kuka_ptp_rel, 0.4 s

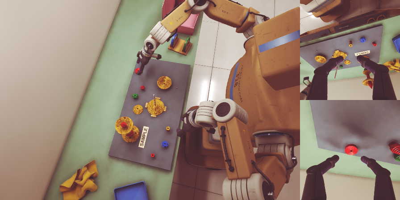R joints 115 15 -126 74 -51 8 57, 590 -200 888, 42 5 -91, -12 99 0, 55, tips 0 -36 146, 0 36 147. L joints 145 29 -100 126 -71 28 81, 345 160 1045, 28 -11 -95, 36 93 0, 34, tips 0 26 146, 0 -24 147. Torso joints 415. Base. Camera 393 382 1853, 11 -37 -92, -99 -9 -8

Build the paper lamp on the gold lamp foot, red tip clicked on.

R: PTP_REL {A1 -1.77, A2 -0.29, A3 -0.11, A4 -0.47, A5 0.86, A6 -1.27, A7 -0.04}
R: GRIP(56.0)
L: GRIP(33.4)
